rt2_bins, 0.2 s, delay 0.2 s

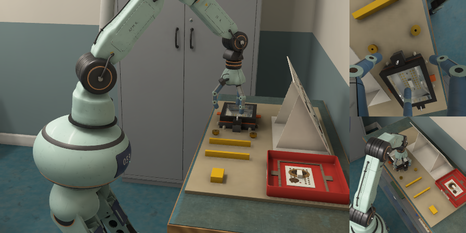R 412 282 111, 0 0 -100, -62 78 0, 102, tips 0 -65 147, 49 28 147, -48 28 147. Base. Camera 509 -1284 617, -19 92 -33, 98 20 1

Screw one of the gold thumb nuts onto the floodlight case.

0 122 121 128 128 128 163 130 128 134 128 123 125 128 133 125 128 128 128 128
